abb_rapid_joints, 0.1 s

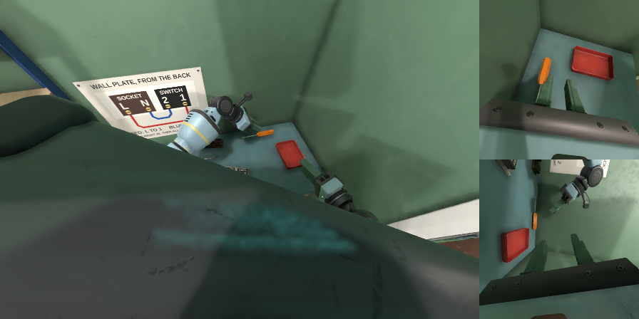R joints 1 19 -19 121 59 -33 -149, 407 -66 982, 66 74 -13, -17 30 94, 44. L joints 40 18 -21 79 55 -66 -39, 589 155 917, 45 -58 -68, -79 -61 0, 22. Torso joints 520. Base. Head 22 56. Camera 73 27 1432, 51 21 -83, 38 -92 0
T_ROB_R: MoveAbsJ [0.9,18.7,-19.1,120.7,58.6,-33.1,-149.2], vmax, fine, tool0;
T_ROB_R: g_MoveTo 44.0;
T_ROB_L: MoveAbsJ [39.6,18.4,-20.7,78.5,55.5,-65.9,-38.7], vmax, fine, tool0;
T_ROB_L: g_MoveTo 22.0;
Set_torso [519.7];
Set_base [0.0,0.0,0.0];
Set_head [22.5,56.2];

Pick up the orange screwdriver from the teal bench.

T_ROB_R: MoveAbsJ [1.0,18.6,-19.1,120.6,58.7,-33.1,-149.2], vmax, fine, tool0;
T_ROB_L: MoveAbsJ [41.2,17.7,-21.1,73.2,56.3,-64.6,-42.2], vmax, fine, tool0;
